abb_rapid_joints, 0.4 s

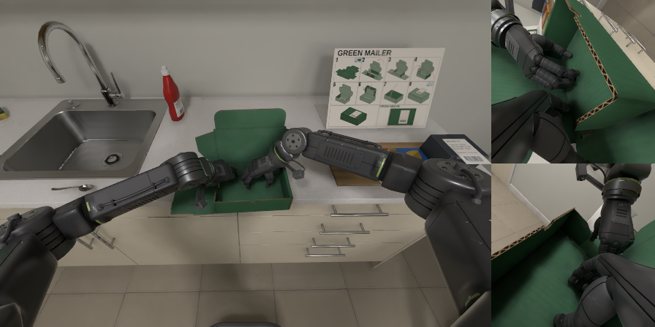R joints 72 32 -88 83 104 -54 -51, 512 -40 925, 1 1 -100, -4 100 1, 44, tips 13 11 104, 18 67 105, 3 68 105, -10 68 102, -23 70 92. L joints 50 39 -68 111 35 -62 -4, 522 84 933, 38 26 -89, -45 89 7, 62, tips 12 11 103, 13 -91 103, 5 -37 62, -9 -33 55, -18 -32 51. Torso joints 780. Base. Head 0 48. Camera 127 0 1450, 67 0 -74, 0 -100 0
T_ROB_R: MoveAbsJ [71.6,31.9,-88.0,83.5,103.7,-53.6,-51.3], vmax, fine, tool0;
T_ROB_R: g_MoveTo 44.3;
T_ROB_R: Set_thumb [12.6,10.8,104.4];
T_ROB_R: Set_index [18.3,66.9,105.3];
T_ROB_R: Set_middle [3.2,68.5,105.3];
T_ROB_R: Set_ring [-10.5,68.1,101.9];
T_ROB_R: Set_little [-23.4,69.8,92.0];
T_ROB_L: MoveAbsJ [50.5,38.7,-67.9,110.6,35.2,-62.3,-3.6], vmax, fine, tool0;
T_ROB_L: g_MoveTo 62.0;
T_ROB_L: Set_thumb [12.3,10.7,103.1];
T_ROB_L: Set_index [13.4,-91.2,103.0];
T_ROB_L: Set_middle [5.0,-36.6,62.1];
T_ROB_L: Set_ring [-8.7,-33.4,55.3];
T_ROB_L: Set_little [-17.8,-32.3,50.6];
Set_torso [780.3];
Set_base [0.0,0.0,0.0];
Set_head [0.0,47.7];

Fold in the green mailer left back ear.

T_ROB_R: MoveAbsJ [70.0,31.3,-88.0,81.7,104.2,-53.0,-53.4], vmax, fine, tool0;
T_ROB_R: g_MoveTo 29.8;
T_ROB_R: Set_thumb [10.0,23.4,103.3];
T_ROB_R: Set_index [17.3,66.9,105.3];
T_ROB_R: Set_middle [3.2,65.5,106.3];
T_ROB_R: Set_ring [-10.4,68.3,101.9];
T_ROB_R: Set_little [-23.3,69.6,91.9];
T_ROB_L: MoveAbsJ [47.4,44.8,-63.6,111.1,48.9,-54.6,-4.3], vmax, fine, tool0;
T_ROB_L: g_MoveTo 61.7;
T_ROB_L: Set_thumb [12.3,10.7,103.3];
T_ROB_L: Set_index [12.5,-90.2,103.0];
T_ROB_L: Set_middle [5.0,-36.6,62.0];
T_ROB_L: Set_ring [-8.8,-33.5,55.2];
T_ROB_L: Set_little [-17.4,-32.2,50.5];
Set_torso [779.1];
